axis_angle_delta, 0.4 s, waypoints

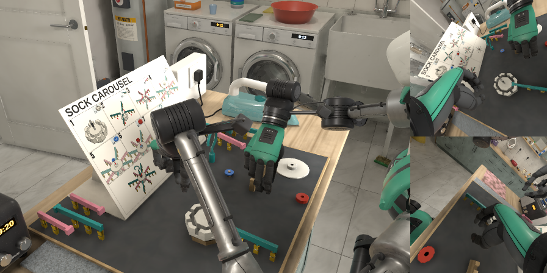R 378 59 99, -2 1 -100, 1 100 1, 25, tips 15 27 124, 24 67 125, 6 67 125, -10 41 66, -22 40 59. L 489 256 199, 0 -1 -100, -61 79 -1, 11, tips 16 -34 123, 23 -60 125, 6 -60 124, -10 -40 65, -21 -39 59. Base. Camera 184 740 648, 40 -75 -52, -88 -47 0

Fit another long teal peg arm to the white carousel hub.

right position: -1.3 -11.4 1.2; rotation: -0.76 -0.56 -0.32 0.4; thumb: 0.0 0.0 0.0; index: 0.0 0.0 0.0; middle: 0.0 -0.1 0.0; ring: 0.0 0.0 -0.1; little: 0.0 0.0 -0.1
left position: 4.2 1.3 -0.6; rotation: 0.31 -0.60 -0.74 9.6; gripper: 1.7; thumb: -0.1 0.3 0.1; index: 0.1 -0.3 0.0; middle: 0.0 -0.3 0.1; ring: 0.0 0.0 0.0; little: 0.0 0.0 0.1
base: 0.0 0.0 0.0
